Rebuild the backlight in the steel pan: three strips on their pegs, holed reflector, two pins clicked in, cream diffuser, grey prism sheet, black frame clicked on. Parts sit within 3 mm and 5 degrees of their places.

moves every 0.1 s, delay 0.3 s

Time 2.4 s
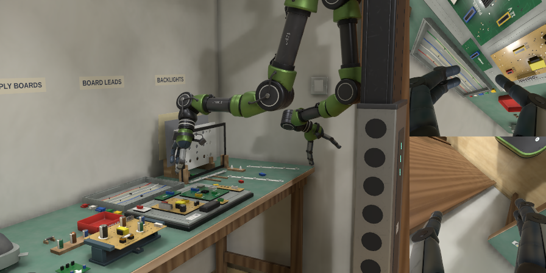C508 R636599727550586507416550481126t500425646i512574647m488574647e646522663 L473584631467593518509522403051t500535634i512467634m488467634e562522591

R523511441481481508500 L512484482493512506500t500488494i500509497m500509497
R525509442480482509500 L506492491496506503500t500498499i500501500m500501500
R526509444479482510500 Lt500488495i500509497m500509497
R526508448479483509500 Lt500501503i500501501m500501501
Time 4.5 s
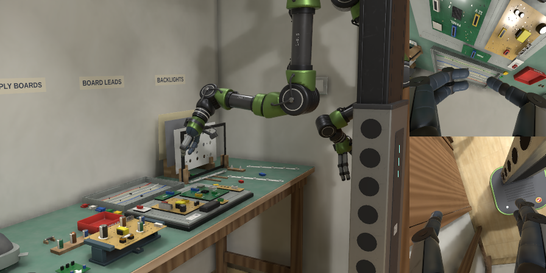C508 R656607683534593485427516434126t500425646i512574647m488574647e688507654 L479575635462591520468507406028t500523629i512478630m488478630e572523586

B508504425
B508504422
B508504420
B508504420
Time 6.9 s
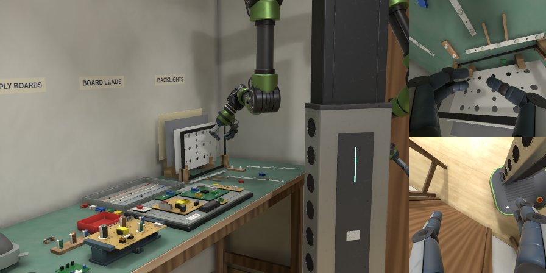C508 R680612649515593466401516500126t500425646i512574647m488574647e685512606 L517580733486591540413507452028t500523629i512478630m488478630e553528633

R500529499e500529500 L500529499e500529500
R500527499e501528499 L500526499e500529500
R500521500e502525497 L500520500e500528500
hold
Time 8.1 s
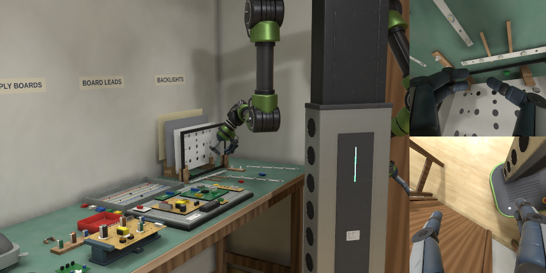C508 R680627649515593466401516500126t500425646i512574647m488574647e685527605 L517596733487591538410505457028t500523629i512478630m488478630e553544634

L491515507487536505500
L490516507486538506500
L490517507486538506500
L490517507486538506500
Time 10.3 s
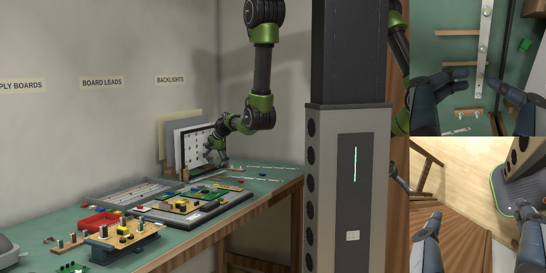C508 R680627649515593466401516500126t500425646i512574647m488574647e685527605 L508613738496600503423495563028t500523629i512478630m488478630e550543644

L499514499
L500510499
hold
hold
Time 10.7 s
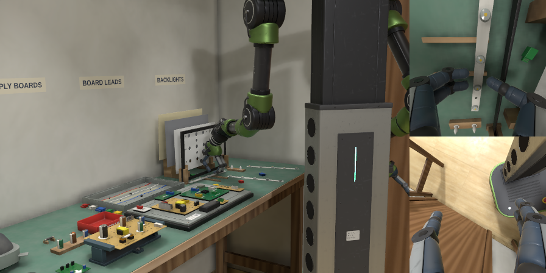C508 R680627649515593466401516500126t500425646i512574647m488574647e685527605 L506620737496600503422495563028t500523629i512478630m488478630e549543646

hold
hold
hold
Lt500496500i500504500m500503500
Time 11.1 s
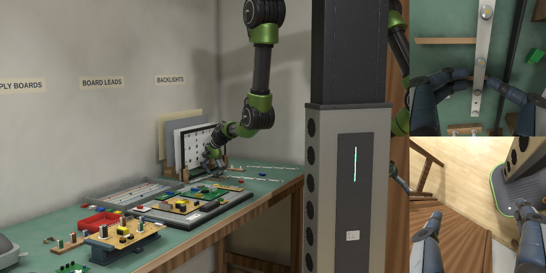C508 R680627649515593466401516500126t500425646i512574647m488574647e685527605 L506622737496600503422495563027t500523629i512478630m488479630e549543646

Lt500495500i500505500m500504500
hold
Lt500500501i500505500m500504501
Lt500501500i500505500m500504501
Li500505500m500504500
Li500505500m500505500
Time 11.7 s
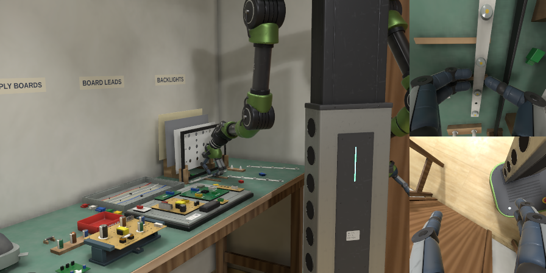C508 R680627649515593466401516500126t500425646i512574647m488574647e685527605 L506622737496600503422495563020t500520630i512483630m488482630e549543646

Li500505500m500505500
Li500505500m500505500
Li500505500m500505500
Li500505500m500505500
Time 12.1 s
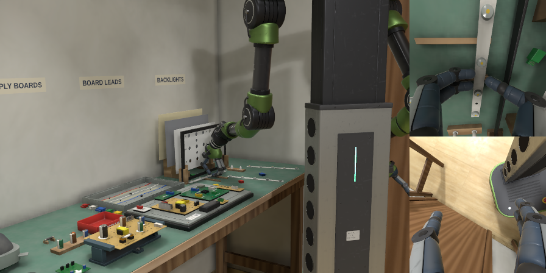C508 R680627649515593466401516500126t500425646i512574647m488574647e685527605 L506622737496600503422495563015t500521630i512489631m488488630e549543646

Li500504500m500505500
Lt500498499i500501499m500500499
Lt500495498i500502498m500501499
Lt500494497m500501498
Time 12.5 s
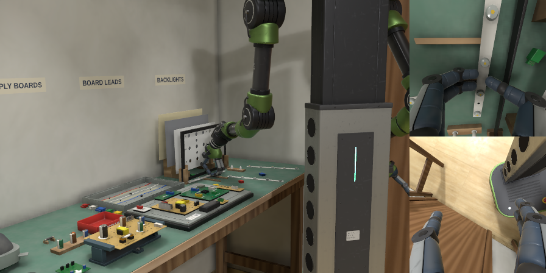C508 R680627649515593466401516500126t500425646i512574647m488574647e685527605 L506622737496600503422495563010t500521630i512494631m488493631e549543646

Lt500494497i500503498m500502499
Li500504498m500502499
Li500505497m500503498
Lt500494497m500504498
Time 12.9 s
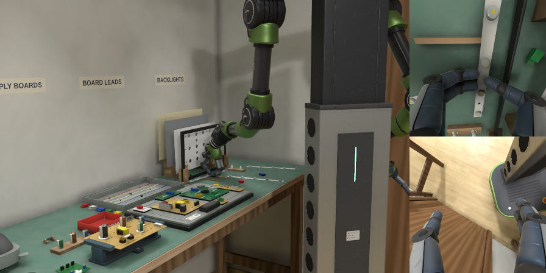C508 R680627649515593466401516500126t500425646i512574647m488574647e685527605 L506622737496600503422495562008t500519629i512494630m488493630e549543646

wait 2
L500498500
L500495500
L504488497
L507481492500499500500
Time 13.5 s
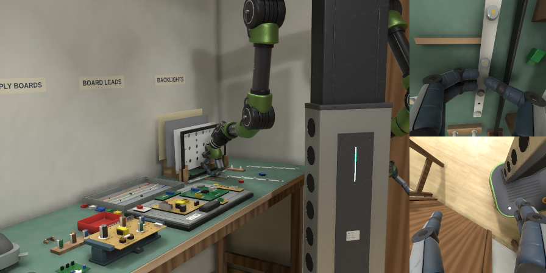C508 R680627649515593466401516500126t500425646i512574647m488574647e685527605 L506622737496600503422495563008t500519629i512494630m488494630e549543646

L510474481499494499500
L510468468498487498500
L505465453497478497500
L498463443496470496500
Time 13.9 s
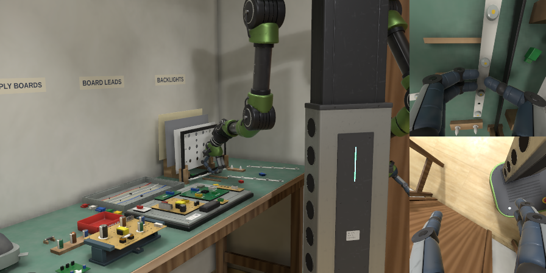C508 R680627649515593466401516500126t500425646i512574647m488574647e685527605 L507617735496600503421495561008t500519629i512494630m488494630e550543643

L492464438497464496500
L489467438498460496500
L487472441499458498500
L486476445501457499500
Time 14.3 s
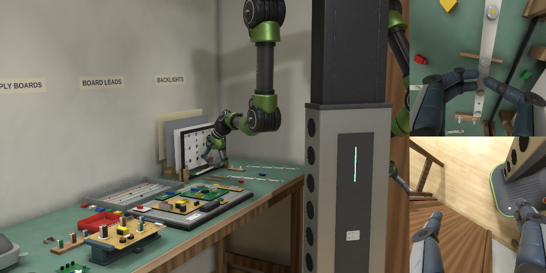C508 R680627649515593466401516500126t500425646i512574647m488574647e685527605 L508606719500600500407500538008t500519629i512494630m488494630e554544632

L483481450502457500500
L482484453503456501500
L479488456505455502500
L476491458505454503500
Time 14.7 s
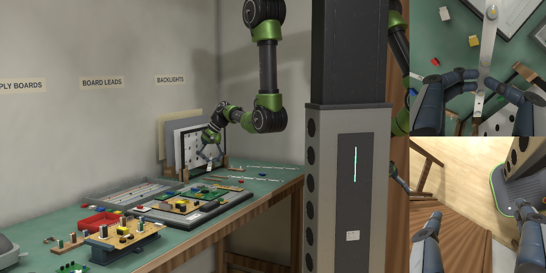C508 R680627649515593466401516500126t500425646i512574647m488574647e685527605 L503597700502600502401502487008t500519629i512494630m488494630e557543625

L473494461506454503500
L471497464506454503500
L468500466507455502500
L466502469507455501500
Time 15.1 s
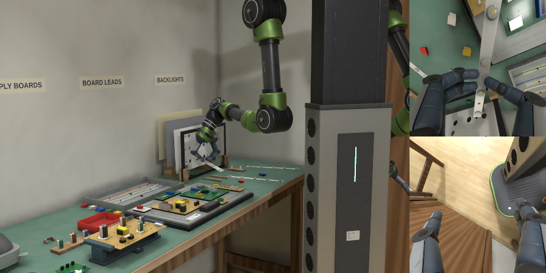C508 R680627649515593466401516500126t500425646i512574647m488574647e685527605 L497595689498600507415502447008t500519629i512494630m488494630e561543622

L463504470507457500500
L460506472508458499500t500494498m500505497
L455508473509458497500
L451511473509459496500
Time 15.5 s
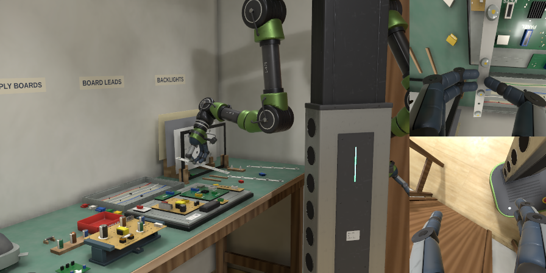C508 R680627649515593466401516500126t500425646i512574647m488574647e685527605 L486595679492599513450507413008t500519629i512494630m488494630e561543626

L447512473510459495500
L445514472510460495500
L442514472511459494500
L441515472511459495500
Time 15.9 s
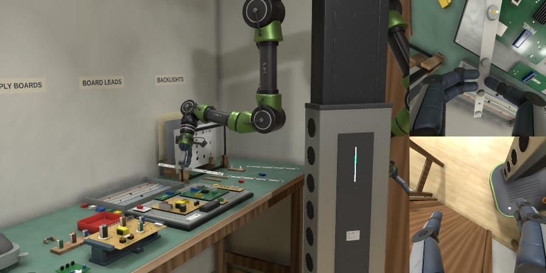C508 R680627649515593466401516500126t500425646i512574647m488574647e685527605 L472598670488598519493518402008t500519630i512494630m488494629e554544634

L441513472509458495500
L443511473506458496500
L446507474503458496500
L452504476500459496500
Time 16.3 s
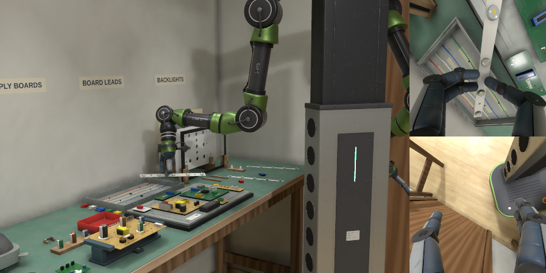C508 R680627649515593466401516501126t500425646i512574647m488574647e685527605 L453603662485596524538528412008t500519630i512494630m488494629e538542639

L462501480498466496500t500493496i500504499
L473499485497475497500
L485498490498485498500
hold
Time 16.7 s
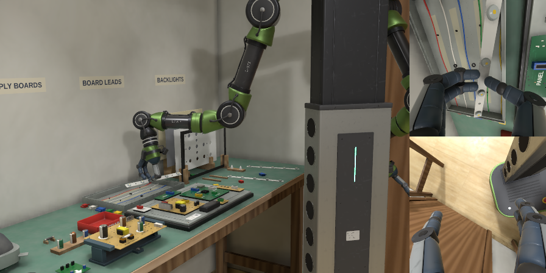C508 R680627649515593466401516501126t500425646i512574647m488574647e685527605 L437605654479596518573527437008t500519630i512495630m488494629e520538640

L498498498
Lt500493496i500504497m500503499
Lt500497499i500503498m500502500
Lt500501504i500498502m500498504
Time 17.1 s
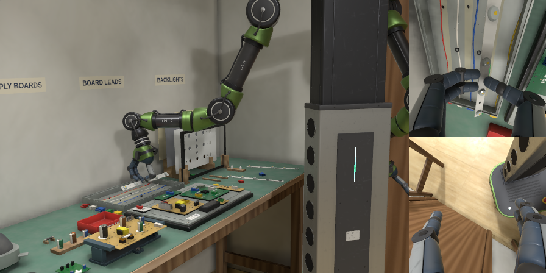C508 R680627649515593466401516500126t500425646i512574647m488574647e685527605 L433605652479597514581525447000t500514627i512497629m488497627e515536640

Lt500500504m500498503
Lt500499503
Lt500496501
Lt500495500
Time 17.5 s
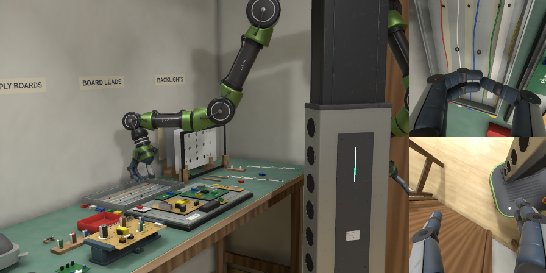C508 R680627649515593466401516500126t500425646i512574647m488574647e685527605 L433605652479597514581525447000t500513629i512498630m488497630e515536640

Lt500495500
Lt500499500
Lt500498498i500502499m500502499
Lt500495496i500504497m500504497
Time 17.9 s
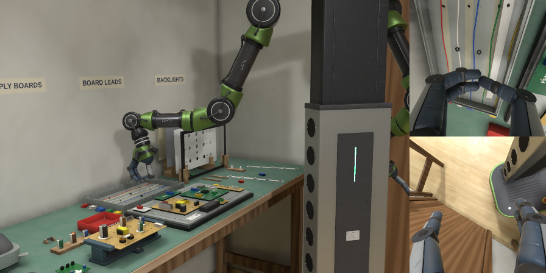C508 R680627649515593466401516500126t500425646i512574647m488574647e685527605 L433605652479597514581525447000t500508629i512496631m488496630e515536640

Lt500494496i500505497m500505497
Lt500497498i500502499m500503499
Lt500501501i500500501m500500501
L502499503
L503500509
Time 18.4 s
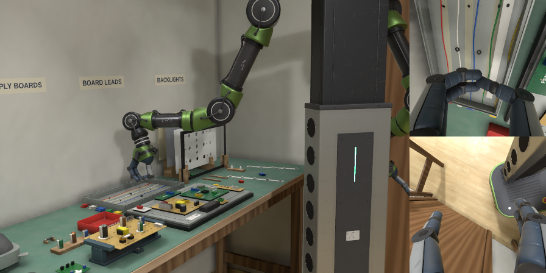C508 R680627649515593466401516500126t500425646i512574647m488574647e685527605 L433605652479597514581525447000t500506628i512498630m488498630e515536640

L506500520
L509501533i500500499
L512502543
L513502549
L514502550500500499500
